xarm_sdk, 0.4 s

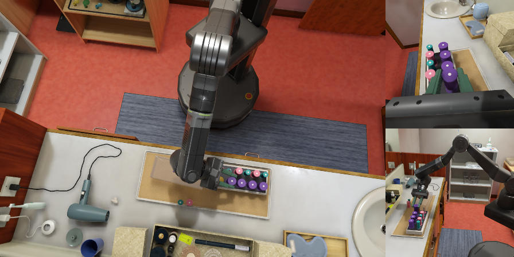R 471 485 117, -45 72 -53, 85 53 0, 31. Camera 621 437 1073, -18 -20 -96, -74 67 0
arm.set_servo_cartesian([471.2, 485.0, 117.2, 179.6, -58.0, 122.2])
arm.set_gripper_position(243)

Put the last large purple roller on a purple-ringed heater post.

arm.set_servo_cartesian([470.9, 484.5, 90.4, 179.5, -57.9, 122.2])
arm.set_gripper_position(211)
